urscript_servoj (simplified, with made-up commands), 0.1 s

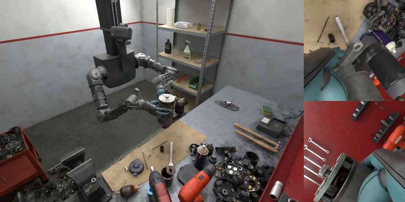R joints 36 16 -11 101 29 -42 88, 710 -153 1237, 55 83 0, 83 -55 0, 87, tips 11 -1 125, 20 106 124, 3 96 126, -14 98 122. L joints 76 19 -71 92 34 -46 -136, 672 -109 1210, 75 -60 29, -22 19 96, 96, tips 15 36 106, 21 -130 106, 4 -130 108, -12 -131 104. Torso joints 373. Base. Camera 1173 -731 1768, -59 58 -56, 71 70 -2
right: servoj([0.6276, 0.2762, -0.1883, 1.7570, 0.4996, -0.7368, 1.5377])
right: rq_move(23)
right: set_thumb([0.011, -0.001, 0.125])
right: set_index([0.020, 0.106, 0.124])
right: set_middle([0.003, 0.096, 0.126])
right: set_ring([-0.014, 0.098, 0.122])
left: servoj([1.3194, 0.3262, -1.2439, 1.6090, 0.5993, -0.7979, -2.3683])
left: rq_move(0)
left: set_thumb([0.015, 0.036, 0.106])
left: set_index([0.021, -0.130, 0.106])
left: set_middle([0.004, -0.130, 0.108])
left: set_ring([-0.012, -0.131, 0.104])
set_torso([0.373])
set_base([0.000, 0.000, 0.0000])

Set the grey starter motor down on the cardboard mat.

right: servoj([0.6420, 0.2803, -0.1900, 1.7560, 0.5107, -0.7381, 1.5332])
right: rq_move(63)
right: set_thumb([0.018, 0.034, 0.125])
right: set_index([0.020, 0.083, 0.129])
right: set_middle([0.004, 0.082, 0.125])
right: set_ring([-0.013, 0.093, 0.123])
left: servoj([1.3232, 0.3077, -1.2266, 1.5827, 0.5548, -0.7620, -2.3591])
left: set_thumb([0.015, 0.036, 0.107])
left: set_index([0.021, -0.111, 0.117])
left: set_middle([0.006, -0.116, 0.115])
left: set_ring([-0.012, -0.130, 0.105])
set_torso([0.374])
set_base([-0.018, 0.001, 0.0756])
